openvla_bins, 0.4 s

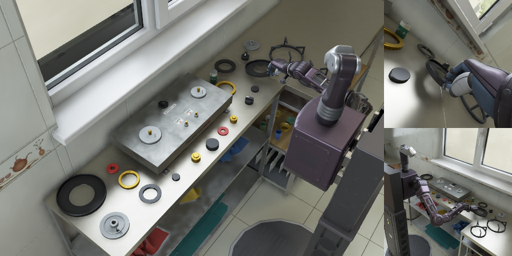R 355 -245 1830, -22 36 91, -49 -84 22, 0, tips 13 37 102, 20 45 105, 5 45 105, -9 35 47, -18 35 43. Base. Camera 1232, 0 -67 -74

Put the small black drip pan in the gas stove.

128 113 111 128 127 129 0 128 128 128 128 128 128 128 128 128 128 128 128 128 128 128 128 128 128
